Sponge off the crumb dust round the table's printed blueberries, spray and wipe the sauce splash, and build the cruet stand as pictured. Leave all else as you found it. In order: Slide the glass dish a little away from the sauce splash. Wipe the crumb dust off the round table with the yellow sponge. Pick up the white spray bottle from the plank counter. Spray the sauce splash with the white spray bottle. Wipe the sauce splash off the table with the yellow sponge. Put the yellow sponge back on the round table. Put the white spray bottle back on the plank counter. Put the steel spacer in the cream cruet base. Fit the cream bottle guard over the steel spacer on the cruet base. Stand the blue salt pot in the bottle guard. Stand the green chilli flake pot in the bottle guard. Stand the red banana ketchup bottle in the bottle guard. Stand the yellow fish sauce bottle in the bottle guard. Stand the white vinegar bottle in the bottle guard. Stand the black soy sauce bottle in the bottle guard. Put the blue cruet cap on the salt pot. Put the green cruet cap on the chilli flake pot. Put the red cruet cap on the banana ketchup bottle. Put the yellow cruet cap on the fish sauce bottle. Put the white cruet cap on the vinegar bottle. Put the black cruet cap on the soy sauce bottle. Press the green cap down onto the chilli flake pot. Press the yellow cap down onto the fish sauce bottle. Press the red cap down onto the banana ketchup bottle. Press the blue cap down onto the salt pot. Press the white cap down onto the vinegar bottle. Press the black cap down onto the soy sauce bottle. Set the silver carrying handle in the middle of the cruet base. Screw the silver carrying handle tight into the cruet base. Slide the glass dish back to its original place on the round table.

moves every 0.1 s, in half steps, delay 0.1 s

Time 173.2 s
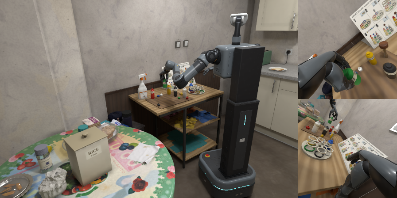C521 R667654812470595501405469504096t517487622i529606623m506607625r482607621e721597729 L538642727500600501550501413032t516480624i526431625m506431625r486457556e554611616

L605500535498514499500
L606498536499514497500
L604498537501514498500
L604500537500516500500
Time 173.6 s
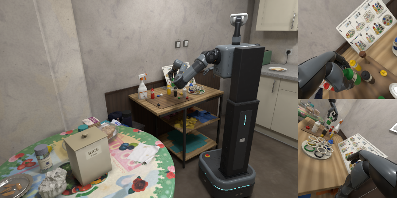C521 R667654812470595501405470504096t517487622i529606623m506607625r482607621e721597729 L560641735500600500541500409032t516480624i526431625m506431625r486457556e554615625

L605500535500516500500
L605500535501514498500
L604500537501514498500
L604500537501516498500
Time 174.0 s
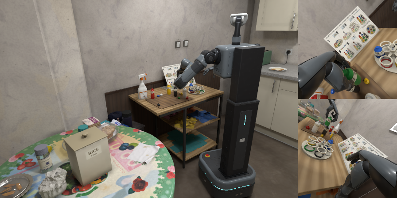C521 R667654812470595501405470504096t517487622i529606623m506607625r482607621e721597729 L580642741500600500531500405032t516480624i526431625m506431625r486457556e557619638

L604500537500516500500
L606498536500514500500
L605498535501514498500e532510569
L605500535501514498500t503483496m500508498
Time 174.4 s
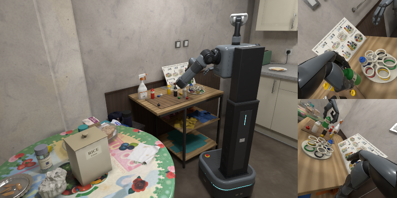C521 R667654812470595501405470504096t517487622i529606623m506607625r482607621e721597729 L606641750500600501519501402032t516480624i526431625m506431625r486457556e564622653

L602500536500514500500
L604502537501516498500
L602506536501516498500
L582532526501512498500
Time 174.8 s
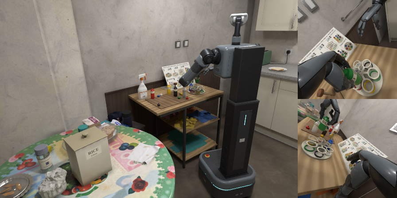C521 R667654812470595501405470504096t517487622i529606623m506607625r482607621e721597729 L625642757500600501509501400032t517480623i526431625m506431625r486457556e574624668

L552562518
L524574507501502498500e511510493
L504564500
L497542498t500483497
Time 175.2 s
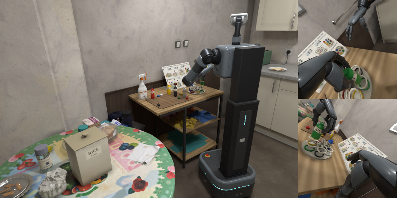C521 R667654812469595501405469505096t517487622i529606623m506607625r482607621e721597729 L636654761500600501505501400032t518480623i526431625m506431625r486457556e578626668

L498520499500500500500
L500506500
hold
hold
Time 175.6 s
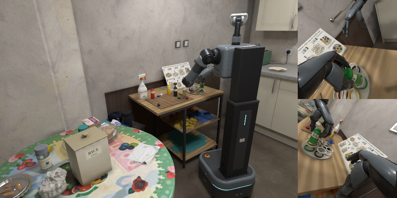C521 R667654812469595501405469504096t517487622i529606623m506607625r482607621e721597729 L635658761500600501505501400032t516480624i526431625m506431625r486457556e578626667

hold
L498510499
L501520498
L501526498
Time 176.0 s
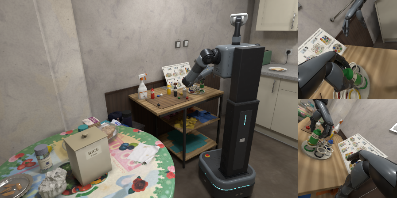C521 R667654812469595501405469504096t517487622i529606623m506607625r482607621e721597729 L635661761500600501505501400032t516480624i526431625m506431625r486457556e578627667

L500526500
L500532500
L500534500
L500532500
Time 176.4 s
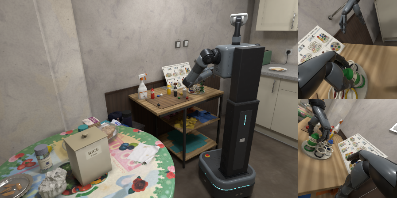C521 R667654812469595501405469504096t517487622i529606623m506607625r482607621e721597729 L635667761500600501505501400032t516480624i526431625m506431625r486457556e579628665

L501526498
L499516497
hold
L500500500
